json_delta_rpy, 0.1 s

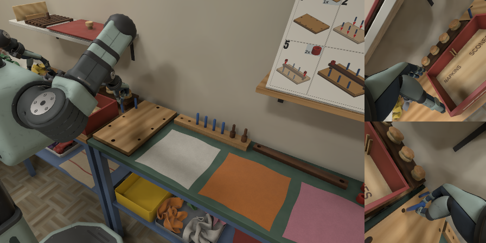R 498 54 115, 1 0 -100, 97 25 1, 1, tips 13 28 104, 13 47 106, 6 38 53, -8 36 47. L 361 423 208, 0 0 -100, -100 0 0, 81, tips 13 10 103, 18 -89 104, 3 -89 105, -11 -90 102. Base. Camera -165 -699 694, 69 44 -58, 55 -84 2

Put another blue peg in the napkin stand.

{"right": {"position": {"x": -0.4, "y": 0.7, "z": -4.7}, "grip": 0.00}}
